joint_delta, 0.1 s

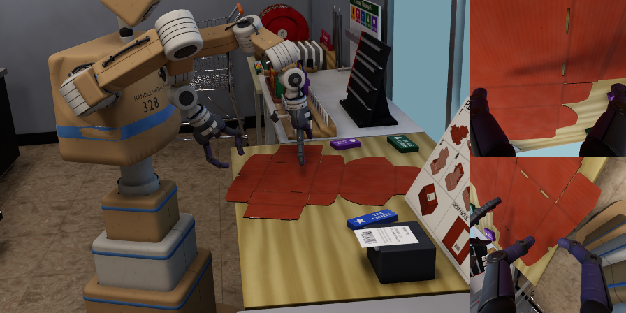R joints 122 3 -113 138 -57 -27 4, 326 -45 90, 43 32 -85, -68 -51 -53, 37, tips 0 -30 146, 0 24 146. L joints 105 0 -114 63 -72 13 66, 508 127 49, 15 5 -99, -4 100 4, 126, tips 0 102 126, 0 -102 129. Torso joints 425. Base. Camera 807 -1560 669, -28 90 -34, 96 27 -7

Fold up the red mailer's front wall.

R500500500500500500500502t500501500i500503501 L500501500500501501497500t500500499i500500500 B500500500
